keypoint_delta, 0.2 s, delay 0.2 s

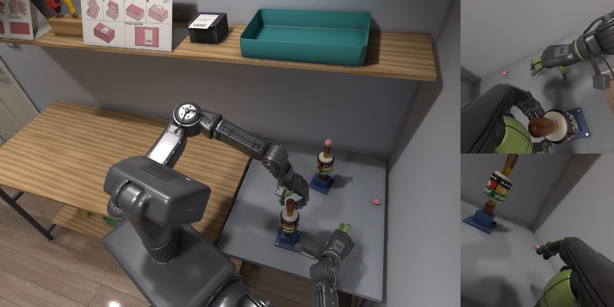R 277 1058 539, 22 86 47, 60 -49 63, 96, tips 15 -12 123, 24 106 124, 6 106 125, -10 40 66, -21 39 59. L 110 878 588, -26 97 2, -96 -26 5, 34, tips 15 -23 124, 24 -71 125, 6 -72 126, -10 -41 63, -22 -40 57. Base. Camera 1889, -8 72 69, 99 11 0

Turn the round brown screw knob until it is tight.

R500500500t500500499i500500500m500500500r500500499l500500500 L491500524532499404505502492t500500500i499500500m500500500r500500500l500500500
